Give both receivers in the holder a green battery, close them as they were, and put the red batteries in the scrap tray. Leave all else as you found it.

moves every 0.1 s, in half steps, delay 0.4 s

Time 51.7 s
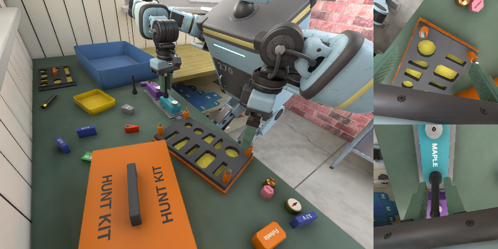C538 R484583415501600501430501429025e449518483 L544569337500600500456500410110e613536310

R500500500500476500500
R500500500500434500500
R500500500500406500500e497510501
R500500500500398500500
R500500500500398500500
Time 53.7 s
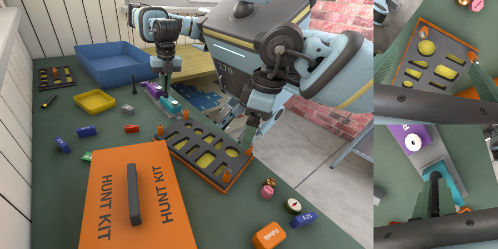C538 R484583416500600501588500548010e447528483 L544569337500600500456500410110e613536310

R501500498500396500500e498510499
R501500498502398501500
R500500500500398500500e500504500
R500500500500398500500
R500500500500398500500
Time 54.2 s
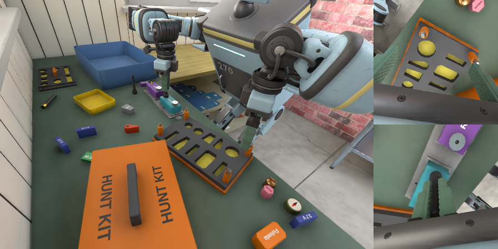C538 R484583416500600500509500600010e447531483 L544569337500600500456500410110e613536310

R500500500500398500500e500506500
R500500500500398500500
R500500500500398500500
R500500500500398500500
R500500500500396500500e500500500
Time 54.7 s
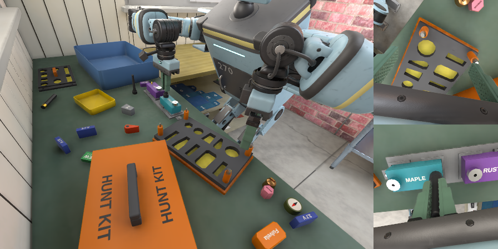C538 R484583415500600501423500563010e447533483 L544569337500600500456500410110e613536310

R500500500500420500500
R500500500500462500500
hold
hold
R500500500500500500512
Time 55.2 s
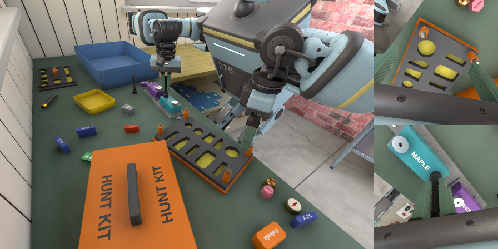C538 R484583415500600500404500473010e447534483 L544569337500600500456500410110e613536310

hold
hold
hold
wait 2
R500500500500508500500
R500500500500544500500
